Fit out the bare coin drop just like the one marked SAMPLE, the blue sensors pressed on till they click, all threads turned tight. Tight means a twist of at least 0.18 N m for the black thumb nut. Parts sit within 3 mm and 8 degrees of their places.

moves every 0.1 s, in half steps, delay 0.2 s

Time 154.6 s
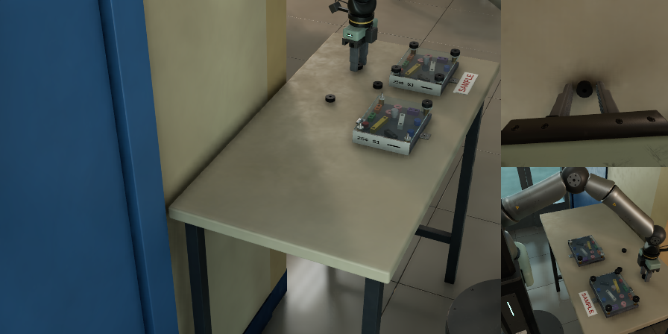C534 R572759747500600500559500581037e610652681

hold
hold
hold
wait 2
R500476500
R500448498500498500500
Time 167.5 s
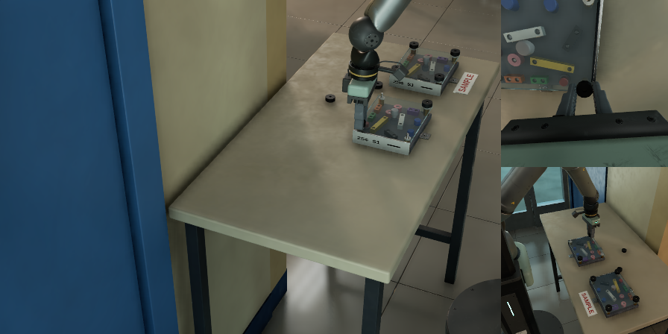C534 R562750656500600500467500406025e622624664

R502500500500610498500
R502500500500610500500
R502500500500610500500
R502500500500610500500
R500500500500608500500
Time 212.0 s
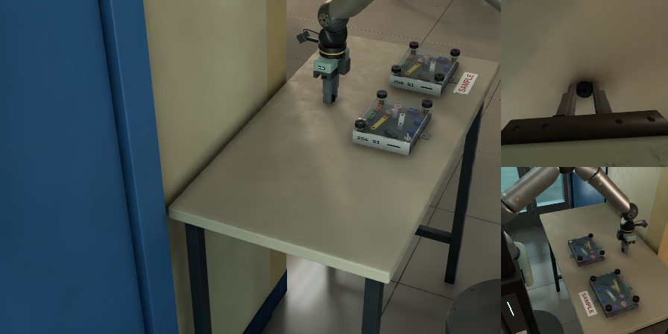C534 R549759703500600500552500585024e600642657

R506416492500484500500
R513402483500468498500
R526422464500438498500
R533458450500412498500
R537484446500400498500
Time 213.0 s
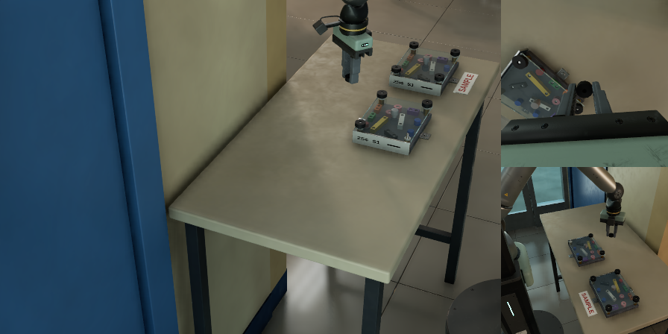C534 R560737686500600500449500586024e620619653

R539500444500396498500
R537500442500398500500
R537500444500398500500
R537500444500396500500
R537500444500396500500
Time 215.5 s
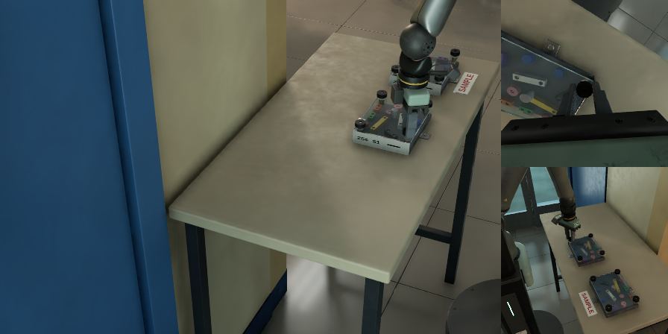C534 R588749643500600500510500400024e635614661

R500506500500592500500
R500506500500612500500
R500506500500616500500
R500506502500614500500
R502506502500614500500
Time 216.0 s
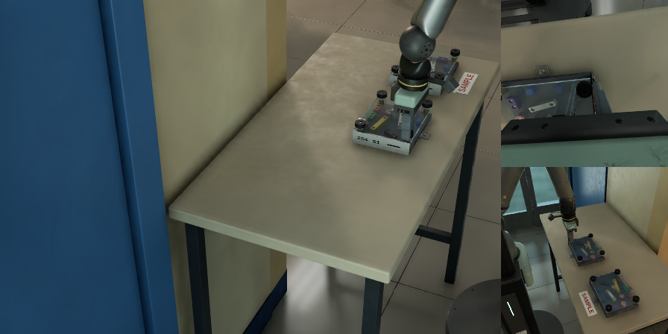C534 R588750643500600500453500412024e632613655

R502506502500616500500
R502504502500616500500
R502504502500614500500
R502504502500614500500
R502504500500614500500
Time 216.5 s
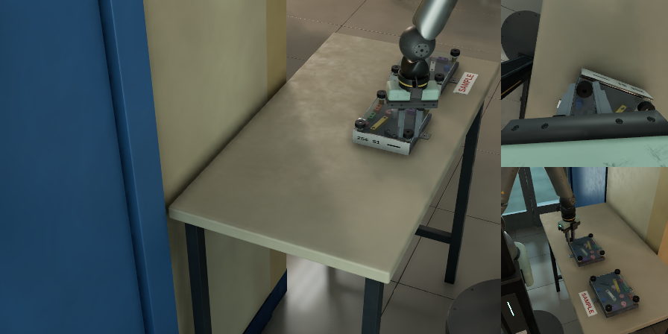C534 R588750643500600500401500513024e630611644

R502504500500616500500
R502504500500616500500
R502504500500614500500
R502504500500614500500
R502504500500614500500
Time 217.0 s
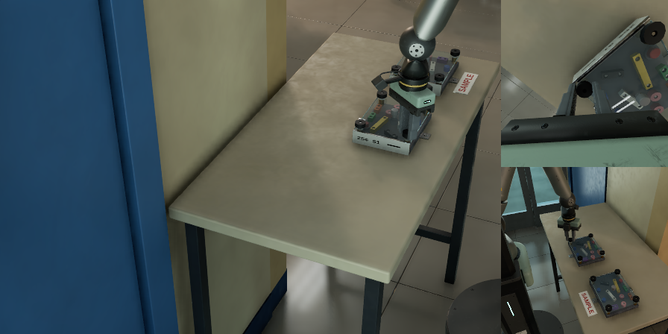C534 R588750643500600500457500590024e628610635

R502504500500614500500
R502504500498614500500
R502504500498616500500
R502504500500616500500
R502504500500614500500e490506471
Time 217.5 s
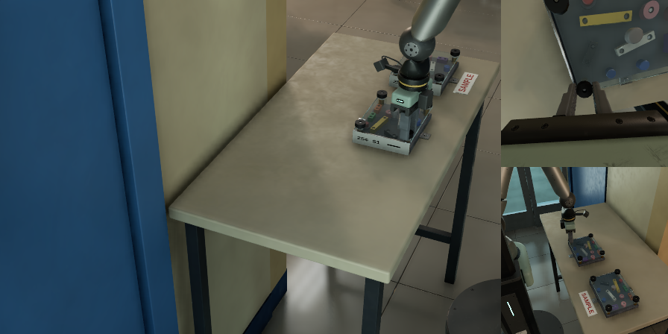C534 R588750643500600500569500573024e626611625

R502504500500614500500
R502504500500616500500
R502504500500616500500
R502504500500614500500
R500504500500614500500
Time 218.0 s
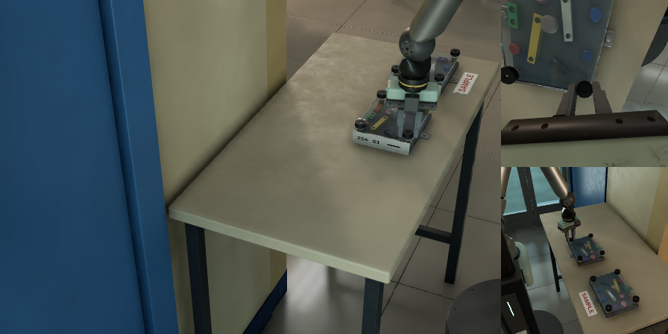C534 R588750643500600500596500471024e623612616

R500504500500614500500
R500504500500614500500
R500504500500616500500e488520461
R500504500500616500500
R502504500500614500500e483530447
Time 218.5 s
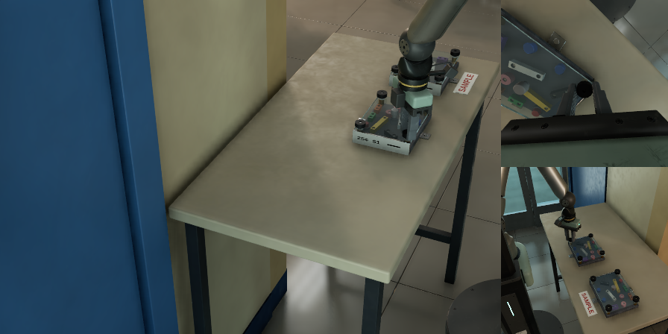C534 R588750643500600500529500404024e620617603

R502504500500606500500
R500504502500566500500
hold
R500504502500504500500
hold
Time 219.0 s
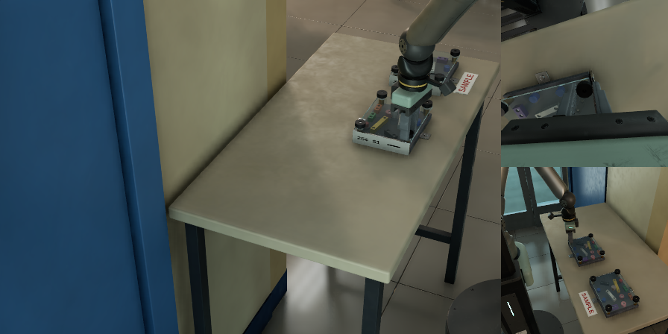C534 R588750643500600500439500421024e617623592

R500504502500500500510
R500504502500500500508
R500502500500494500500
R502498498500454500500
R502498498500410500500
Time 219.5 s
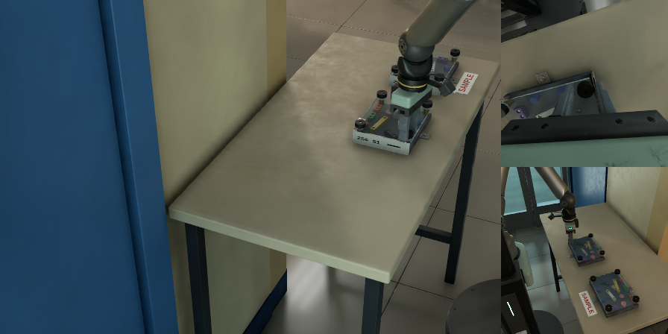C534 R588750644500600500439500421032e617623592

R500498500500392500500
R498498500500388500500
R500500500500388500500
R500500500500390500500
R500500500500390500500
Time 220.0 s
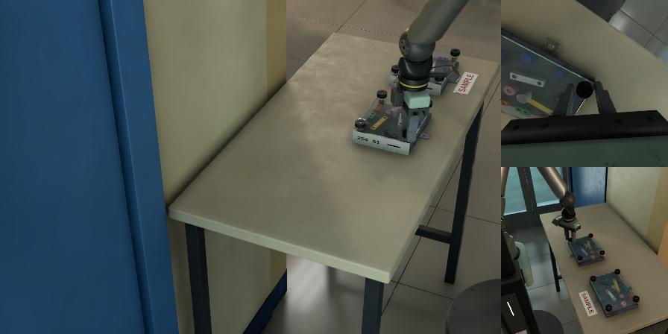C534 R588750643500600500513500401032e620618601

R500500500500390500500
R500500500500390500500
R500500500500388500500
R500500500500390498500
R500500500500390498500
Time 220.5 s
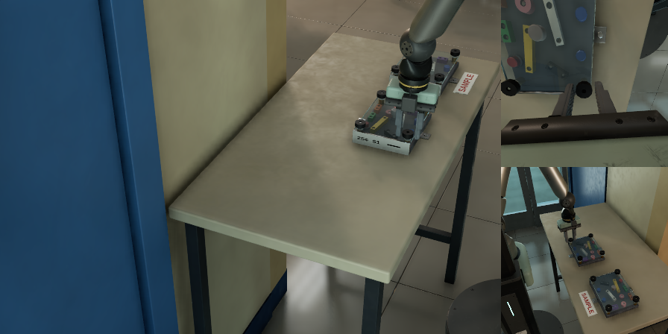C534 R588750643500600501594501465032e622613613

R500500500498390500500
R500498500498390500500
R500500500500390500500
R500500500500390500500
R500500500500390500500
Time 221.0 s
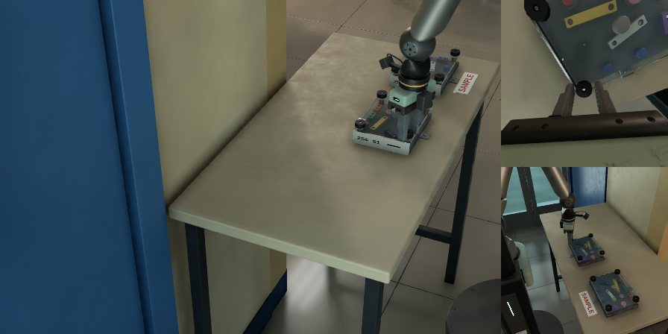C534 R588750643500600500568500574032e625611623

R500500500500388500500
R500500500500390500500
R500500500500390500500
R500500500500390500500
R500500500500390500500
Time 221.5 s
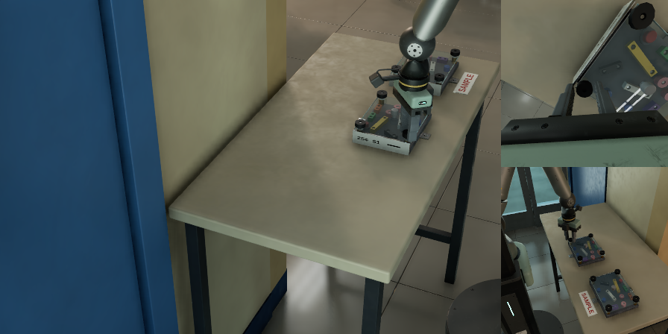C534 R588750643500600500477500597032e627610632

R500500500500390500500
R500500500500390500500
R500500500500390500500
R500500500500390500500
R500500500500390500500
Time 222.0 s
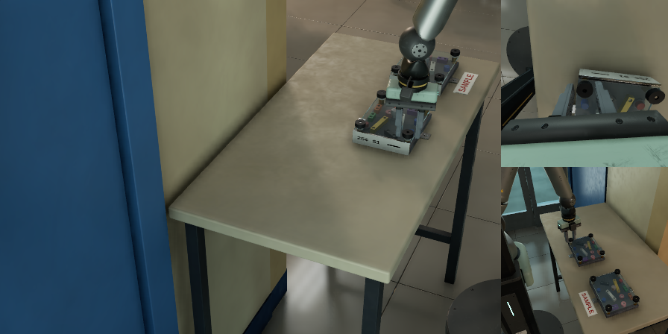C534 R588750643500600500403500526032e629610641

R500500500500390500500
R500500500500390500500
R502502500500390500500
R502502500500390500500
R500500500498390500500e513514549
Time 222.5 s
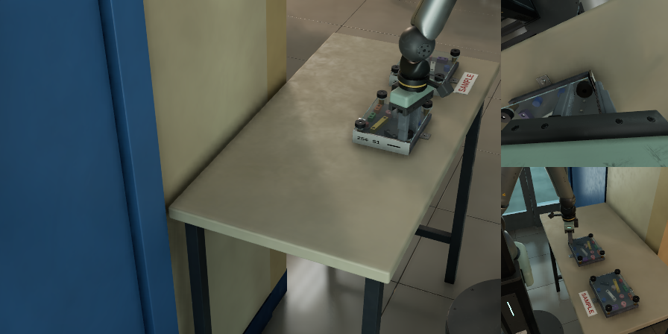C534 R588750643500600500440500420032e631612650

R500500500498390500500e516520559
R500500502500398500500e519528577
R500500500500438500500
R498500502500480500500
hold
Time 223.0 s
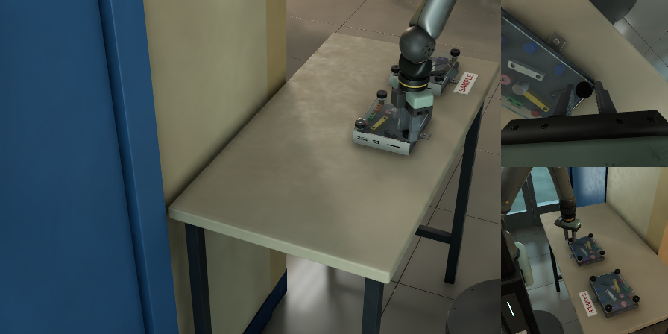C534 R589750643500600500535500406032e634617665

hold
R500500500500502500468
hold
R500500500
hold
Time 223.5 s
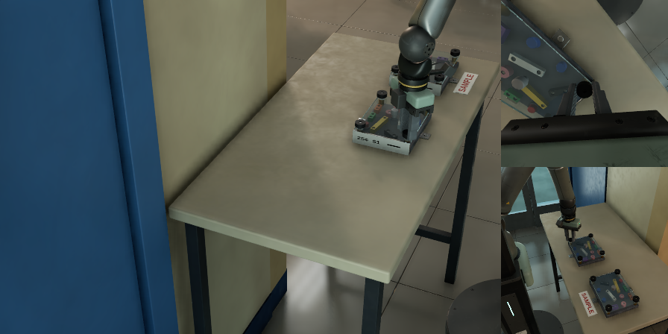C534 R588750643500600500538500408023e635618667

R500500500500508500500e505504512
R500500500500546500500e502504508
R500500500500588500500
R500500500500608502500
R500500500500610502500
R500500500500610500500
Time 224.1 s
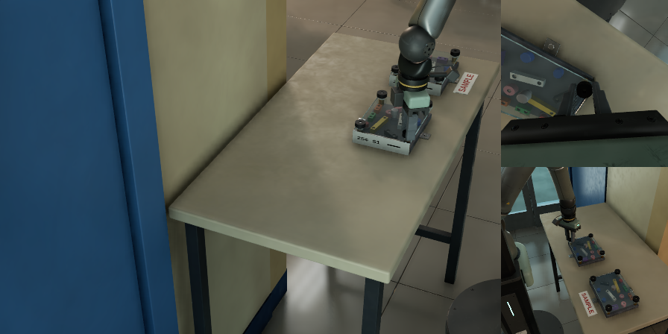C534 R588750643500600500503500400023e635617666

R500500500500610500500
R500500500500608500500
R500500502500610500500e492492468
R502500502500610500500
R502500502500610500500
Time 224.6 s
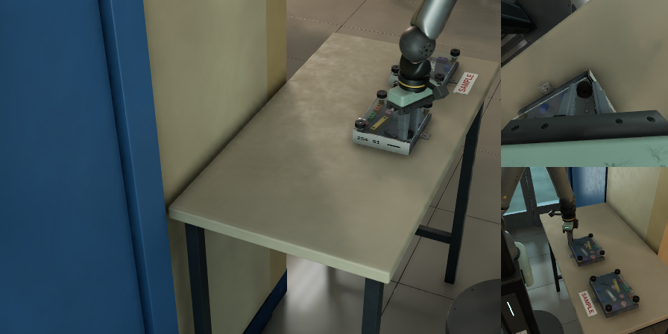C534 R588750643500600500420500440023e632613654

R502500502500610500500
R502500502500608500500
R502500502500608500500
R502500502500610500500
R502500502500610500500
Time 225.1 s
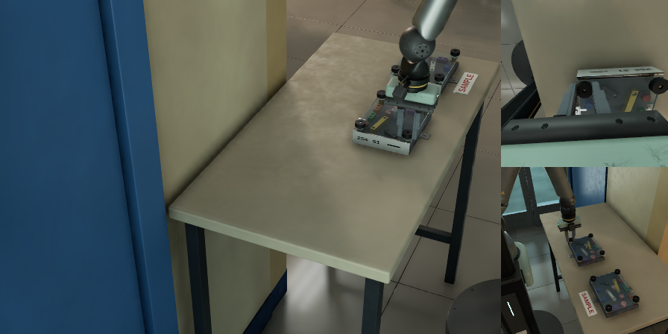C534 R588750643500600500414500551023e630611644

R502500502500610500500
R502500500500610500500
R502500500500610500500
R502500500500610500500
R502500500500610500500e495500476
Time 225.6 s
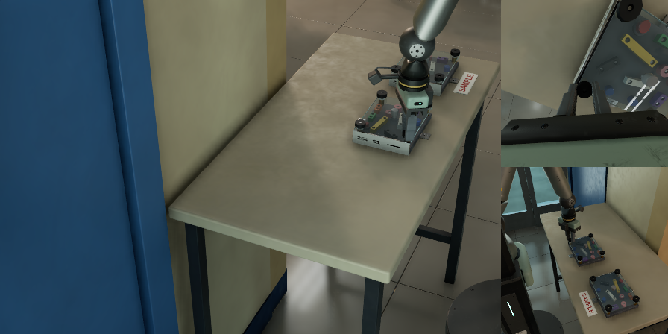C534 R588750643500600500504500600023e628610635

R502500500500608500500
R502498500500608500500
R502498500498610500500
R502498500498610500500
R502498500500610500500
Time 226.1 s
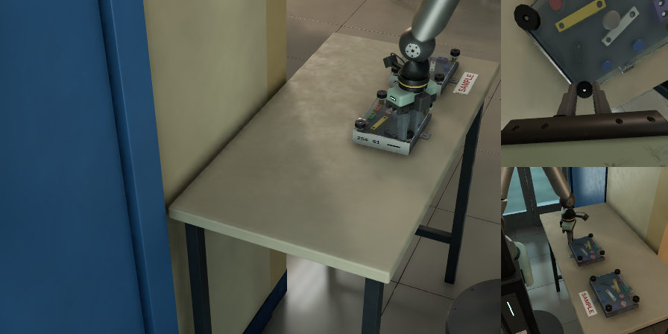C534 R588750643500600500584500555023e626611627

R502498500500608500500
R502498500500608500500
R502498500500610500500
R502498500500610500500
R502498500500608500500
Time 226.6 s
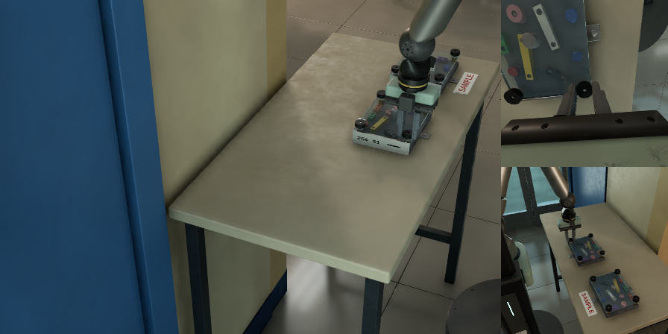C534 R588750643500600500583500444023e623612617

R500498500500608500500e494510464
R502498500500610500500
R500498500500610500500
R500498500500610500500
R500498500500610500500
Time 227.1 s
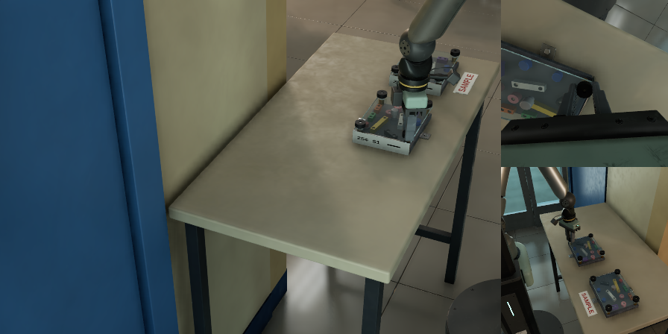C534 R588750643500600500490500400023e621616606

R502498502500602498500e484538431
R502498502500562500500
Re495514476
hold
hold
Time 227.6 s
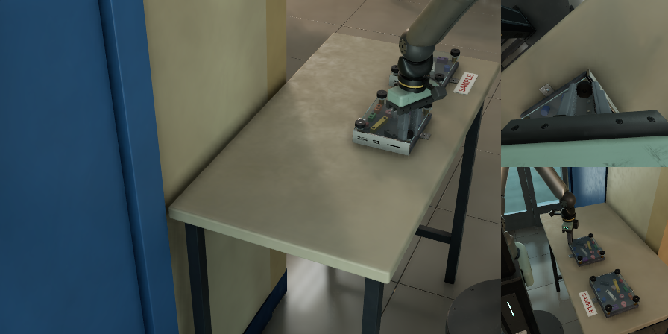C534 R588750643500600500417500445023e618623592

hold
hold
R502498502500500500510
R502498502500500500509
hold
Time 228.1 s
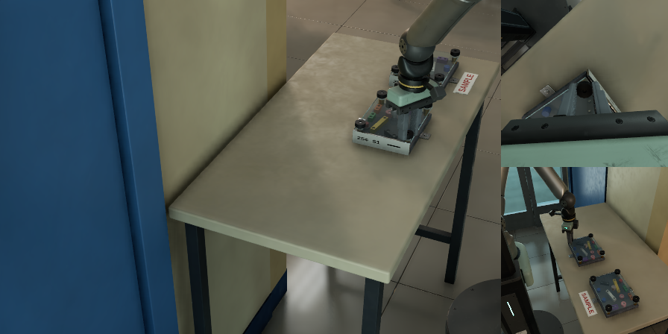C534 R588750643500600500415499448024e617624591

hold
R500500500500474498500
R500500500500428500500
R500500500500398500500
R500500500500388500500
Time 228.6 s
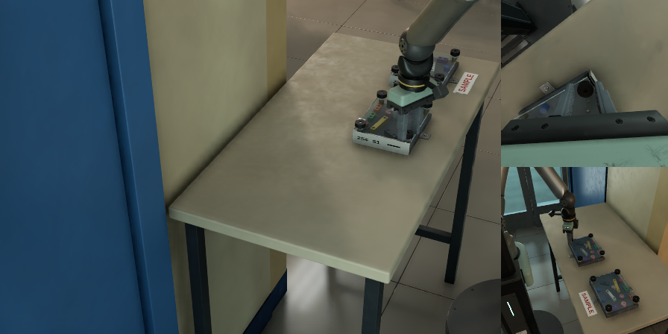C534 R588750644500600500424500435032e617623592

R498500498500388500500
R500500500500390500500
R500500500500388500500e513478551
R500500500500388500500
R500498500500390500500
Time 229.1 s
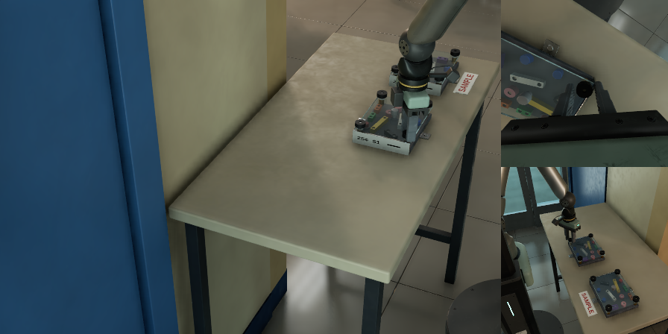C534 R588750643500600500522500402032e620617603

R500498500500390500500
R500500500498388500500
R500500500498388500500
R500500500500390500500
R500500500500390500500
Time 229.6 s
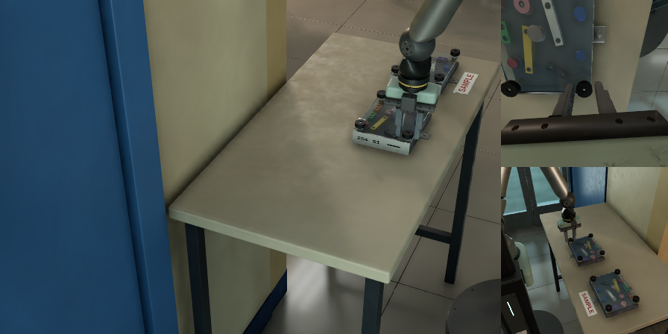C534 R588750643500600500593500463032e623613616

R502500500500388500500
R500500500500388500500
R500500500500390500500
R500500500500390500500
R500500500500390500500
